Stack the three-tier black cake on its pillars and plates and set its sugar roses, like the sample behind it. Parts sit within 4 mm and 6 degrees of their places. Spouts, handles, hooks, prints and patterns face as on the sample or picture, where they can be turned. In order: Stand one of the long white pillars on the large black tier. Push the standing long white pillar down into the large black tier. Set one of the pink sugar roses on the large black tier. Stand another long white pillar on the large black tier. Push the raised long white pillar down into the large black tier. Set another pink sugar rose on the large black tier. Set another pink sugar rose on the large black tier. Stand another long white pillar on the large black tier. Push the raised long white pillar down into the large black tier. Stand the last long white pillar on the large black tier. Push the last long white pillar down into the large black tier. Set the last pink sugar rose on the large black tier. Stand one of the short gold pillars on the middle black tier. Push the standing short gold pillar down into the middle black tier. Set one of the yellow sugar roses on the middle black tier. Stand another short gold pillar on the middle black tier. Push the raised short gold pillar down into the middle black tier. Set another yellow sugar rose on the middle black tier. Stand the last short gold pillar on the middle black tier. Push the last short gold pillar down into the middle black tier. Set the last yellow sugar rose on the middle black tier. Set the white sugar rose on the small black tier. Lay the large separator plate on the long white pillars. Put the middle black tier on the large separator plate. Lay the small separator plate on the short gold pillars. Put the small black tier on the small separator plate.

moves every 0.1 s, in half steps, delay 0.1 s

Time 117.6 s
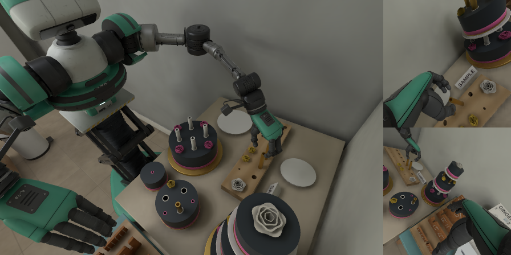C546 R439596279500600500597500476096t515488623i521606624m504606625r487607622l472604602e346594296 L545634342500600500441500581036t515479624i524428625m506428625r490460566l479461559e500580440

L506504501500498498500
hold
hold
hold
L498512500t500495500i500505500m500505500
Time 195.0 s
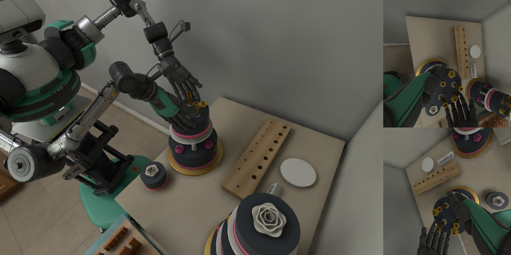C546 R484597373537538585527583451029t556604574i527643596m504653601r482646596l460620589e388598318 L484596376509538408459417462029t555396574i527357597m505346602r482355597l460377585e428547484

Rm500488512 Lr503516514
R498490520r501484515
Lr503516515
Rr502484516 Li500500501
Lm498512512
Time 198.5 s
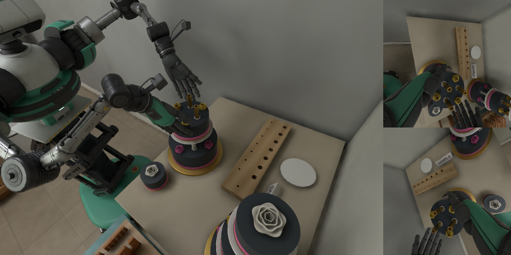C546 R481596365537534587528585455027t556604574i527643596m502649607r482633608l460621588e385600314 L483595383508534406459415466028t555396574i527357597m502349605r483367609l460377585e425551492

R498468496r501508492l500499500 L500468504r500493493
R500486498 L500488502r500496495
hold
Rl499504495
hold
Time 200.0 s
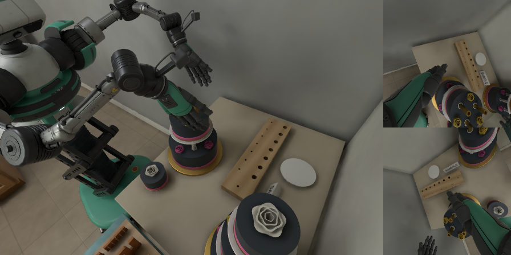C546 R495583359536533587528585456029t556604574i527643596m504653602r482645597l460620588e394584321 L492601405495553416441430459029t555396574i527357597m504347602r483355598l460377585e422555499

L531538569521520488500
R500500500 L523532556515514491500e495506509
L516522539512508495500
L508508519506504497500
hold
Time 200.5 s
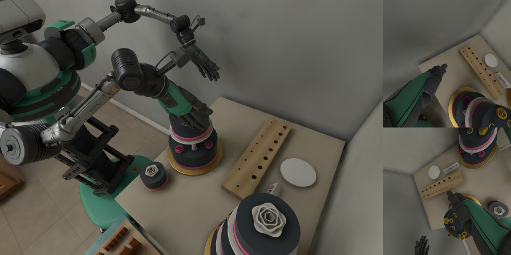C546 R495583359537533587528585455029t556604574i527643596m504653602r482645597l460620588e394584321 L499610421488567427429443459029t555396574i527357597m504347602r483355598l460377585e421558501

L500500500
hold
hold
B501503495
B502509485
B503516474
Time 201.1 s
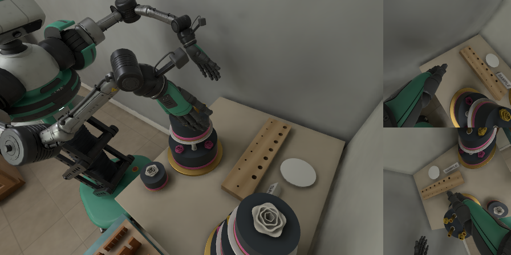C546 R495583358537533587528585455029t556604574i527643596m504653602r482645597l460620588e394584321 L500610421488568428429443459029t555396574i527357597m504347602r483355598l460377585e422558501

B504522463
B506527454
B508533444
B509537436
B511541428
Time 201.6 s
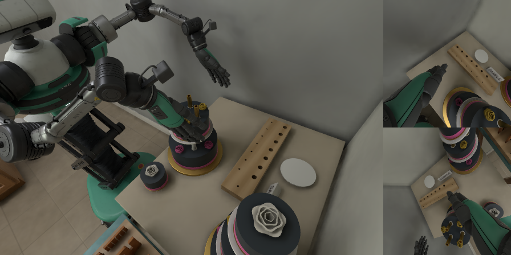C546 R493583345550533580521585451029t556604574i527643596m504653602r482645597l460620588e388584323 L508610406477568430423443471029t555396574i527357597m504347602r483355598l460377585e440558498

B512545423
B513548419
B513549416
B513549415
B513549415
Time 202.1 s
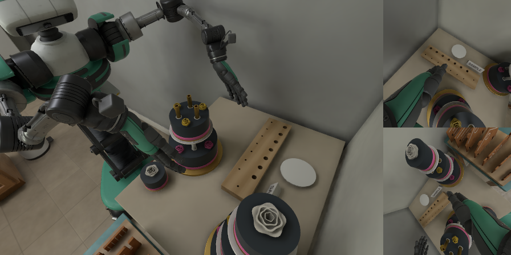C546 R485583322570533563506585447029t556604574i527643596m504653602r482645597l460620588e378584330 L516610377458568440418443493029t555396574i527357597m504347602r483355598l460377585e476558484

B513548417
B512547419
B511544424
B510541430
B509536438
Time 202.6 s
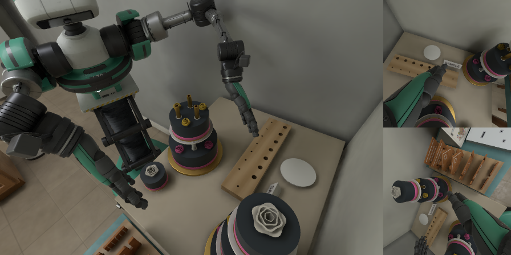C546 R470583302585534540491585448029t556604574i527643596m504653602r482645597l460620588e370584341 L516610346442568454420443517029t555396574i527357597m504347602r483355598l460377585e508558460

B507531446
B506526456
B505520466
B503514476
B501507487
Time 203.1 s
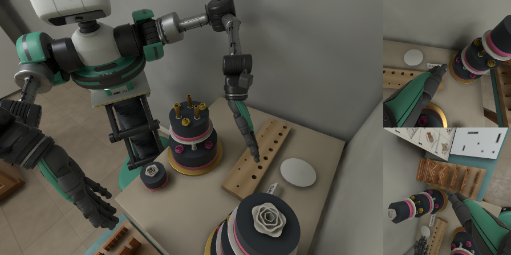C546 R460583293591534526483585450029t556604574i527643596m504653602r482645597l460620588e367584348 L511610328436568464423443530029t555396574i527357597m504347602r483355598l460377585e524558440

hold
hold
hold
hold
hold
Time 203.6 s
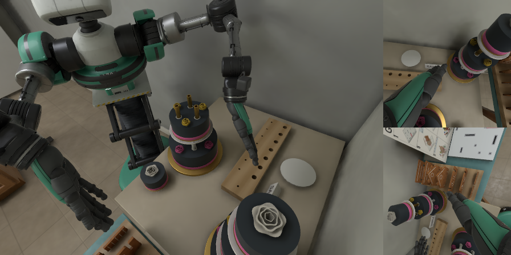C546 R458583292591533524482585450029t556604574i527643596m504653602r482645597l460620588e366584349 L510610327435568465424443531029t555396574i527357597m504347602r483355598l460377585e525558438

Lt501500500
Lt516511504i499502502m500501501
Lt530540519i497506506m500505503r501502502l501500500
Lt521574534i495511508m500515506r502504503l504499500
Lt485599538i496511508m500519505r504510506l507499499
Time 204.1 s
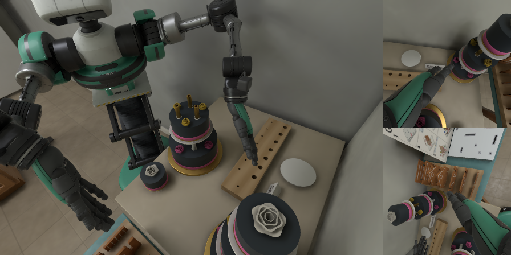C546 R458583292591533524482585450029t556604574i527643596m504653602r482645597l460620588e366584349 L510610327435568465424443531046t577416584i525361601m504351605r483356599l460377585e525558438

Lt440601519m500513501r504511505l508498499
Lt438571501
Lt457539489i499501500m500503499
Lt482515490r500501500l501499499
Lt494506494l501500500
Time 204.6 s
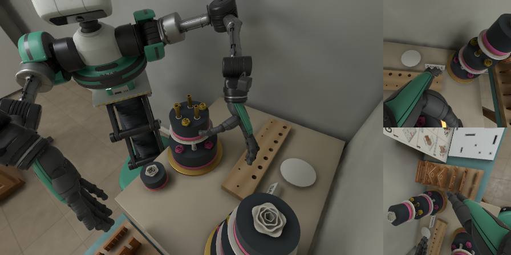C546 R458583292591533524482585450029t556604574i527643596m504653602r482645597l460620588e366584349 L510610327435568465424443531096t519533611i521370607m504368608r487368605l468376584e525558438

Lt498500498i500502501m500502501r500503502l501500501
L512508503500502498500t499496504i500505505m500505505r500506505l502504505
L529520507501506494500i500505504
L551536513503510488500i500502502m500502502e506524503
L568548516502514480500t500493504i500504502m500503501
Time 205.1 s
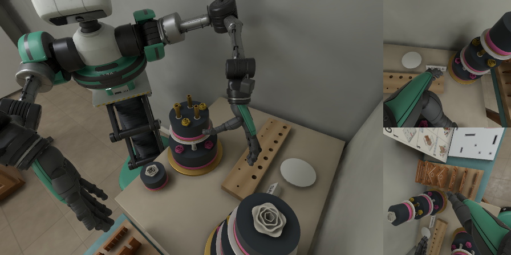C546 R458583292591533524482585450029t556604574i527643596m504653602r482645597l460620588e366584349 L514613328436570467423445533096t515532611i521375611m504374612r487374609l471379588e525559438

L580558519504518476500t500499501i500501501m500501501
L580558519503520472500t500496502i500503502m500503502
L580556519505522471500t500504497i500499499m499500500
L576554517505522469500t500502499i500499500
L574552517505522469500
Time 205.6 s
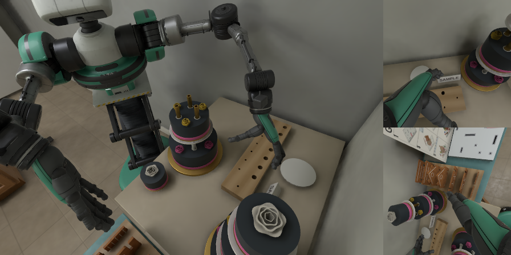C546 R458583292591533524482585450029t556604574i527643596m504653602r482645597l460620588e366584349 L535628333449583480419461545096t515530612i521377612m504376613r487375609l471379588e526565438

L570554518505522469500
L570552518505524469500
L570552516505524469500
L572552515503522470500
L572554517503522470500
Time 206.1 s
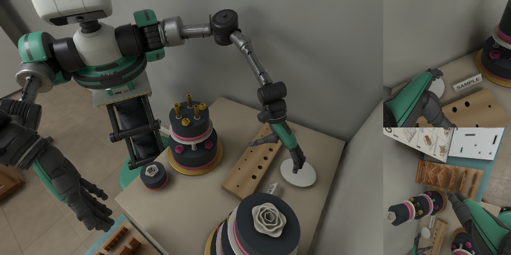C546 R458583292591533524482585450029t556604574i527643596m504653602r482645597l460620588e366584349 L554642337469595492423480560096t515531612i521376612m504375613r487375609l471379588e526569435

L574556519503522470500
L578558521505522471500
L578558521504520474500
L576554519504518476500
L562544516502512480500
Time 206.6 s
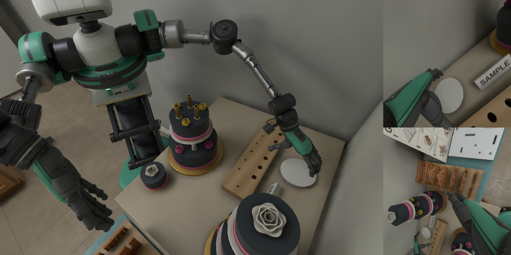C546 R458583292591533524482585450029t556604574i527643596m504653602r482645597l460620588e366584349 L574657342492600499433495574096t515531612i521376612m504375613r487375609l471379588e525576431

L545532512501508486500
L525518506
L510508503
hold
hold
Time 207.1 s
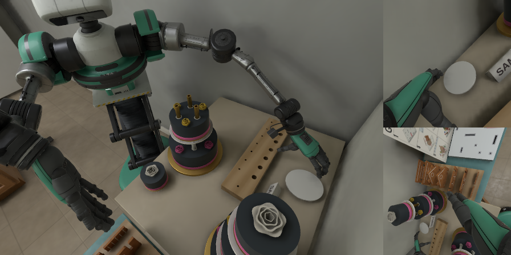C546 R458583292591533524482585450029t556604574i527643596m504653602r482645597l460620588e366584349 L582663344500600500436500577096t515531612i521376612m504375613r487375609l471379588e523583427

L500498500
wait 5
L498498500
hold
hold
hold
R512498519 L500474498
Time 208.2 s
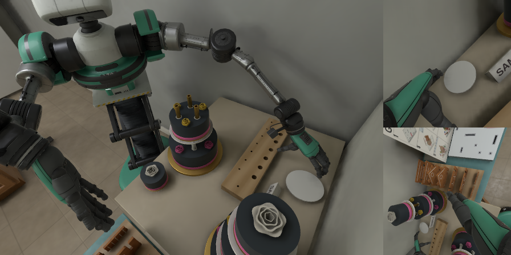C546 R458583292591533524482585450029t556604574i527643596m504653602r482645597l460620588e366584349 L582663344500600500436500577096t515531612i521376612m504375613r487375609l471379588e524583428

R526498540 L498446496e507466511
R538500561 L491414491
R543498570 L484398483
R538500563 L473392470500498500500
R528498544 L464394461
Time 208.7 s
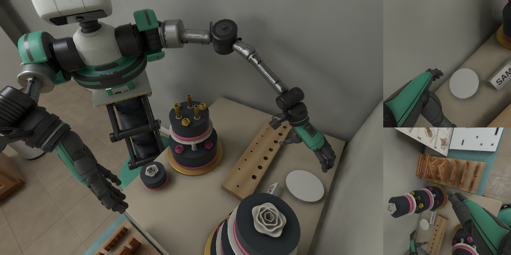C546 R465583303591533524482585450029t556604574i527643596m504653602r482645597l460620588e367588350 L581648342500600500436500577096t515531612i521376612m504375613r487375610l471379588e525575431

R514502521 L457404452502498502500
R505500508 L453416448e488464475
L460438454e487470469
L469458465500500500500
L484480483
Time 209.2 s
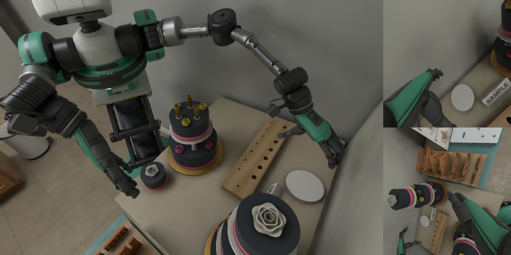C546 R469583309591533524482585450029t556604574i527643596m504653602r482645597l460620588e369589351 L571625331500600500435500576096t515531612i521376612m504375613r487375610l471379588e523565427

hold
hold
hold
hold
hold
L500500500
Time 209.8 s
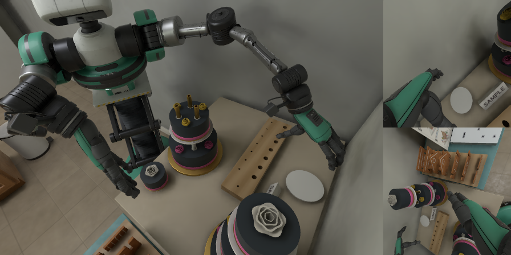C546 R469583309591533524482585450029t556604574i527643596m504653602r482645597l460620588e369589350 L569623329500600500435500576096t515531612i521376612m504375613r487375610l471379588e523565426

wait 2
R498500500 L498500500
R498508500e504512500 L498510500e504522502
R500524498e510534499 L500526500e509550505
R502542498502500500500e516558497 L502544500502500500500e513576505
R502554498e518572494 L502554500e514586505
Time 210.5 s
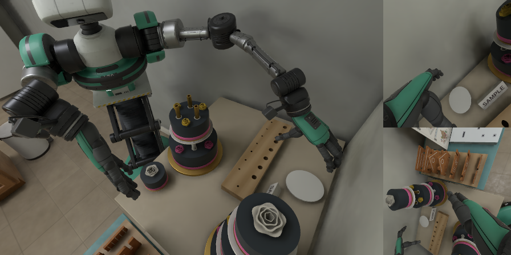C546 R468586309591533525482585450029t556604574i527643596m504653602r482645597l460620588e369592351 L569627329500600501435500576096t515531612i521376612m504375613r487375610l471379588e524569426

R502560496e518576494 L500558498e513586505
R502550498500500500500e516568495 L500550500500500502500e513574505
R500544502e513564491 L500544500e510568503
R498542502e513564491 L500544500500500500500e510568503
R500544500e513564491 L498544500e510566503
